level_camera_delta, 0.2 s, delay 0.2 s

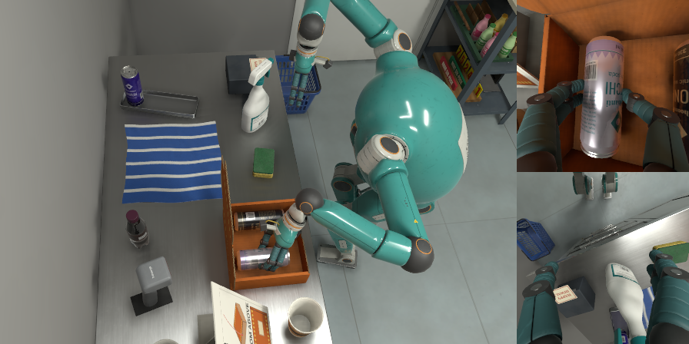R 211 1131 1035, 0 100 0, -22 0 -97, 126, tips 0 -75 146, 12 74 147, -12 74 147. L 106 1263 506, -43 85 -31, -12 28 95, 48, tips 0 33 145, 12 -32 147, -12 -32 147. Base. Camera 1307, 6 85 53, 100 -7 0

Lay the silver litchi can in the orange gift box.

R500500500500500500474t500516499i500483500m500483500 L500504500500500500505t500503500i500497500m500497500
